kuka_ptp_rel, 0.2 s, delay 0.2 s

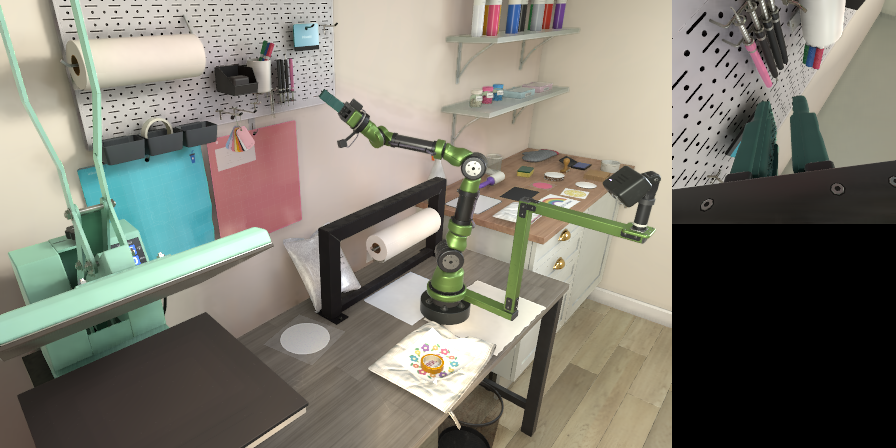R joints 49 -15 -17 97 -26 -46 58, 213 -348 1487, 61 -49 63, 62 78 1, 17. Camera 1216 735 1721, -63 -66 -41, -71 70 -2

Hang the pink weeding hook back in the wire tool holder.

PTP_REL {A1 -0.04, A2 -0.17, A3 -0.01, A4 0.13, A5 -0.04, A6 0.05, A7 -0.04}
